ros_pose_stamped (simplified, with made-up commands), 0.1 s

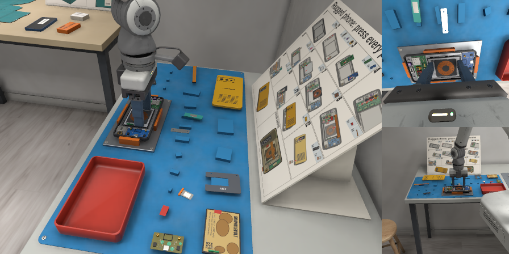R 499 191 35, 0 -1 -100, -30 -96 1, 55. Camera 502 -311 407, 17 75 -64, 98 -18 5
pose: {position: {x: 0.4988, y: 0.1915, z: 0.0354}, orientation: {x: 0.989, y: -0.149, z: -0.002, w: 0.004}}
gripper: {position: 0.0554}

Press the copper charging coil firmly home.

pose: {position: {x: 0.4989, y: 0.1915, z: 0.0401}, orientation: {x: 0.989, y: -0.149, z: -0.001, w: 0.004}}
